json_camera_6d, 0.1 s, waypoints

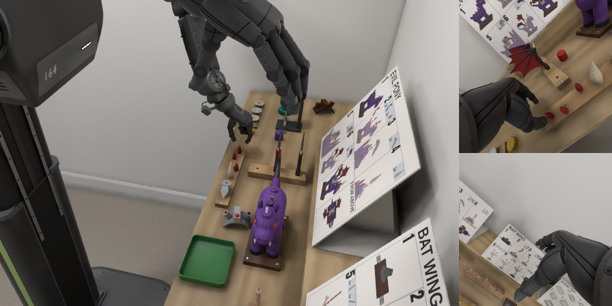R 15 -64 396, -2 79 62, 97 16 -17, 81, tips 13 -10 103, 18 89 104, 3 90 105, -11 90 102, -24 88 86. L 34 -42 1237, -1 79 62, -97 -15 17, 16, tips 12 -20 104, 13 -60 105, 6 -37 62, -9 -34 55, -18 -33 50. Base. Camera 796, 2 -79 -62
{"right": {"position": [0.015, -0.064, 0.396], "rotation": [0.234, -0.596, 0.768, 0.972, 0.159, -0.173], "gripper": 0.081, "thumb": [0.013, -0.010, 0.103], "index": [0.018, 0.089, 0.104], "middle": [0.003, 0.090, 0.105], "ring": [-0.011, 0.090, 0.102], "little": [-0.024, 0.088, 0.086]}, "left": {"position": [0.034, -0.042, 1.237], "rotation": [-0.227, 0.597, -0.770, -0.974, -0.150, 0.171], "gripper": 0.016, "thumb": [0.012, -0.020, 0.104], "index": [0.013, -0.060, 0.105], "middle": [0.006, -0.037, 0.062], "ring": [-0.009, -0.034, 0.055], "little": [-0.018, -0.033, 0.050]}, "base": [0.000, 0.000, 0.000]}

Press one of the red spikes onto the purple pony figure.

{"right": {"position": [0.015, -0.065, 0.396], "rotation": [0.234, -0.596, 0.768, 0.972, 0.158, -0.173], "gripper": 0.081, "thumb": [0.013, -0.010, 0.103], "index": [0.018, 0.089, 0.104], "middle": [0.003, 0.090, 0.105], "ring": [-0.011, 0.090, 0.102], "little": [-0.024, 0.088, 0.086]}, "left": {"position": [0.033, -0.022, 1.253], "rotation": [-0.236, 0.596, -0.768, -0.972, -0.157, 0.178], "gripper": 0.016, "thumb": [0.013, -0.020, 0.104], "index": [0.013, -0.059, 0.105], "middle": [0.006, -0.037, 0.062], "ring": [-0.009, -0.034, 0.055], "little": [-0.017, -0.033, 0.050]}, "base": [0.001, -0.001, 0.000]}
